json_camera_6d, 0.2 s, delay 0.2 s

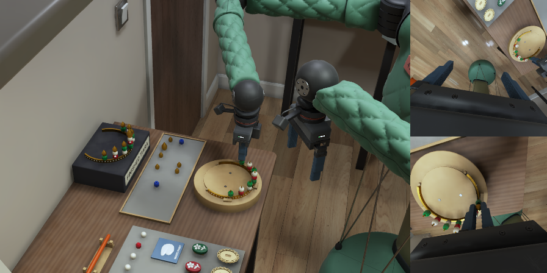R 111 52 1669, -3 79 61, 26 -59 76, 12. L 224 50 1289, -3 79 62, -31 -59 74, 110. Base. Camera 1948, 3 -79 -62
{"right": {"position": [0.111, 0.052, 1.669], "rotation": [-0.964, -0.182, 0.193, 0.264, -0.588, 0.765], "gripper": 0.012}, "left": {"position": [0.224, 0.050, 1.289], "rotation": [-0.951, 0.170, -0.257, -0.307, -0.592, 0.745], "gripper": 0.110}, "base": [0.000, 0.000, 0.000]}

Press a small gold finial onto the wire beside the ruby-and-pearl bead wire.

{"right": {"position": [0.111, 0.065, 1.679], "rotation": [-0.964, -0.183, 0.192, 0.264, -0.588, 0.765], "gripper": 0.000}, "left": {"position": [0.225, 0.050, 1.289], "rotation": [-0.951, 0.171, -0.257, -0.307, -0.593, 0.744], "gripper": 0.110}, "base": [0.000, 0.000, 0.000]}
